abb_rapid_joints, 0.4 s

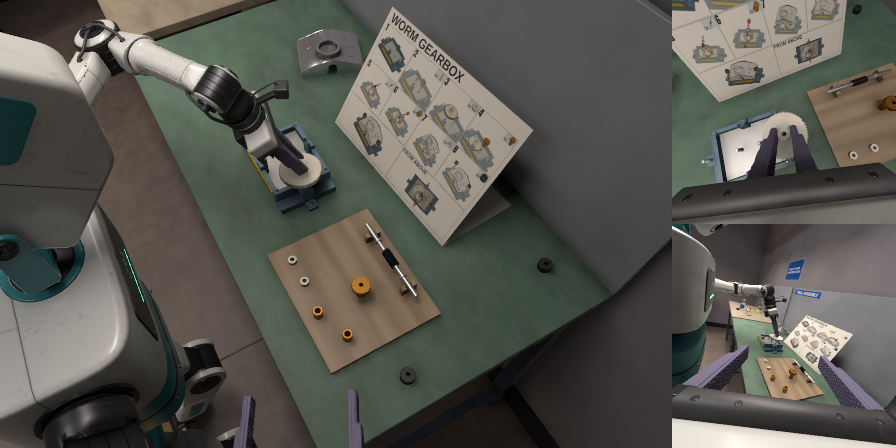R joints -31 34 65 134 -45 81 -55, 280 -266 234, 47 87 -12, 88 -45 14, 128. L joints 90 55 -79 121 -107 83 55, 494 196 113, 44 -9 -89, -19 -98 0, 23. Torso joints 337. Base. Camera 250 -445 936, 25 48 -84, 88 -48 -2
T_ROB_R: MoveAbsJ [-30.6,34.4,64.6,134.3,-44.8,81.3,-55.0], vmax, fine, tool0;
T_ROB_R: g_MoveTo 128.0;
T_ROB_L: MoveAbsJ [89.6,54.9,-79.2,121.2,-106.7,83.3,55.1], vmax, fine, tool0;
T_ROB_L: g_MoveTo 23.2;
Set_torso [337.4];
Set_base [0.0,0.0,0.0];

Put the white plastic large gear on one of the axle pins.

T_ROB_R: MoveAbsJ [-30.6,34.4,64.6,134.3,-44.8,81.4,-54.9], vmax, fine, tool0;
T_ROB_L: MoveAbsJ [88.0,66.2,-77.6,120.4,-107.3,83.9,54.3], vmax, fine, tool0;
T_ROB_L: g_MoveTo 0.4;
